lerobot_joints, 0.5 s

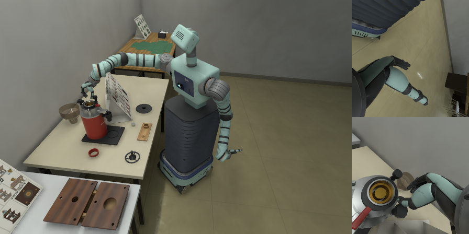R joints 93 57 -64 81 98 -122 131, 647 -281 995, 0 0 -100, 64 -77 -1, 31, tips 25 20 103, 17 64 105, 3 64 105. L joints -26 -2 23 84 29 -132 -25, -129 397 582, -89 44 7, 31 49 81, 81, tips 13 10 103, 18 -89 104, 3 -90 105. Torso joints 186. Base. Camera 882 799 1633, -52 -59 -62, -77 63 5
{"right_j1.pos": 92.8, "right_j2.pos": 57.4, "right_j3.pos": -64.5, "right_j4.pos": 81.1, "right_j5.pos": 97.8, "right_j6.pos": -121.6, "right_j7.pos": 130.8, "right_grip.pos": 38, "right_thumb_x.pos": 24.7, "right_thumb_y.pos": 20.4, "right_thumb_z.pos": 103.2, "right_index_x.pos": 17.3, "right_index_y.pos": 63.8, "right_index_z.pos": 105.3, "right_middle_x.pos": 3.2, "right_middle_y.pos": 63.9, "right_middle_z.pos": 105.5, "left_j1.pos": -26.4, "left_j2.pos": -1.6, "left_j3.pos": 22.7, "left_j4.pos": 84.2, "left_j5.pos": 28.6, "left_j6.pos": -132.2, "left_j7.pos": -24.8, "left_grip.pos": 100, "left_thumb_x.pos": 12.7, "left_thumb_y.pos": 10.3, "left_thumb_z.pos": 103.3, "left_index_x.pos": 17.8, "left_index_y.pos": -89.0, "left_index_z.pos": 104.3, "left_middle_x.pos": 3.5, "left_middle_y.pos": -89.5, "left_middle_z.pos": 105.2, "t1.pos": 186.1, "forward.pos": 0.0, "left.pos": 0.0, "turn_left.pos": 0.0}

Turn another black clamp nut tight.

{"right_j1.pos": 93.3, "right_j2.pos": 58.3, "right_j3.pos": -65.9, "right_j4.pos": 86.1, "right_j5.pos": 100.7, "right_j6.pos": -124.1, "right_j7.pos": 136.1, "right_grip.pos": 44, "right_thumb_x.pos": 7.8, "right_thumb_y.pos": 14.6, "right_thumb_z.pos": 103.6, "right_index_x.pos": 17.3, "right_index_y.pos": 63.6, "right_index_z.pos": 105.3, "right_middle_x.pos": 3.2, "right_middle_y.pos": 64.6, "right_middle_z.pos": 104.7, "left_j1.pos": -26.3, "left_j2.pos": -1.5, "left_j3.pos": 22.7, "left_j4.pos": 84.0, "left_j5.pos": 28.7, "left_j6.pos": -132.2, "left_j7.pos": -24.9, "left_grip.pos": 100, "left_thumb_x.pos": 12.7, "left_thumb_y.pos": 10.3, "left_thumb_z.pos": 103.3, "left_index_x.pos": 17.8, "left_index_y.pos": -89.0, "left_index_z.pos": 104.3, "left_middle_x.pos": 3.5, "left_middle_y.pos": -89.5, "left_middle_z.pos": 105.2, "t1.pos": 186.0, "forward.pos": -0.1, "left.pos": -0.3, "turn_left.pos": -0.1}
